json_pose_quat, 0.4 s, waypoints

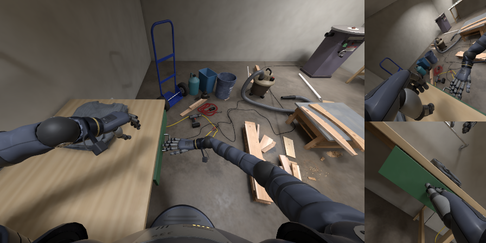R 490 35 673, 2 50 -86, 4 86 50, 28, tips 55 104 75, 27 141 100, 4 153 102, -18 145 98, -40 123 85. L 422 201 993, 21 -14 -97, -82 51 -25, 34, tips 15 -23 125, 21 -72 125, 4 -72 125, -12 -72 122, -27 -74 109. Base. Head 0 49. Camera 128 0 1390, 66 0 -75, 0 -100 0
{"right": {"position": [0.490, 0.035, 0.673], "rotation": [0.005, 0.020, 0.965, 0.260], "gripper": 0.028, "thumb": [0.055, 0.104, 0.075], "index": [0.027, 0.141, 0.100], "middle": [0.004, 0.153, 0.102], "ring": [-0.018, 0.145, 0.098], "little": [-0.040, 0.123, 0.085]}, "left": {"position": [0.422, 0.201, 0.993], "rotation": [0.061, -0.480, 0.868, -0.113], "gripper": 0.034, "thumb": [0.015, -0.023, 0.125], "index": [0.021, -0.072, 0.125], "middle": [0.004, -0.072, 0.125], "ring": [-0.012, -0.072, 0.122], "little": [-0.027, -0.074, 0.109]}, "base": [0.000, 0.000, 0.000], "head": [-0.001, 0.852]}

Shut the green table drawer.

{"right": {"position": [0.490, 0.042, 0.673], "rotation": [0.005, 0.019, 0.966, 0.258], "index": [0.027, 0.144, 0.096], "ring": [-0.018, 0.145, 0.097]}, "left": {"gripper": 0.035, "index": [0.021, -0.071, 0.126]}, "base": [0.000, 0.000, 0.001]}
